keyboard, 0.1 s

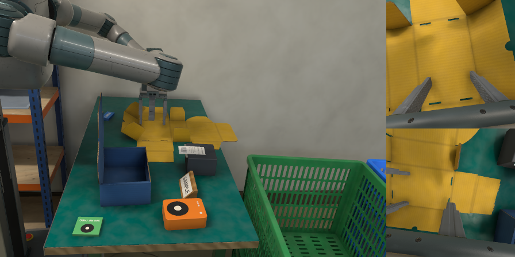R -126 577 1300, 0 100 0, 12 0 -99, 0. L -137 677 1469, 4 96 -29, -99 0 -12, 99. Base. Camera 695, 4 43 90, 100 -9 0

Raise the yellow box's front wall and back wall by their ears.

R> d22 w3
